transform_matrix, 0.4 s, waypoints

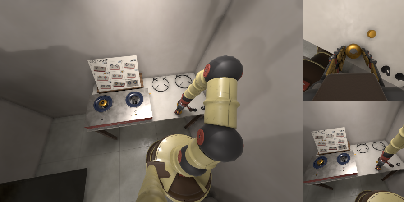R 445 -72 28, 1 -1 -100, 70 -71 1, 57. Base. Camera 42 192 956, 48 1 -88, 3 -100 0
matrix: 0.713 0.701 0.006 0.445 0.701 -0.713 -0.006 -0.072 0.000 0.008 -1.000 0.028; gripper: 0.057
base: 0.000 0.000 0.000

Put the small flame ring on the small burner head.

matrix: 0.708 0.706 0.010 0.445 0.706 -0.709 0.003 -0.070 0.009 0.005 -1.000 0.031; gripper: 0.047
